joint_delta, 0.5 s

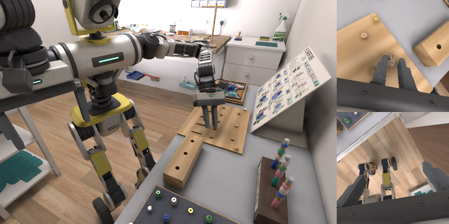R joints -21 131 41 115 -51 86 -135, 352 -247 238, 0 0 -100, 0 -100 0, 110. L joints 59 72 -67 128 -115 55 31, 437 204 52, 50 -35 -79, -48 -87 9, 20. Torso joints 377. Base. Camera 705 -268 457, -61 57 -56, 68 73 0

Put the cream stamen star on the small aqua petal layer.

L524615538479676552364497
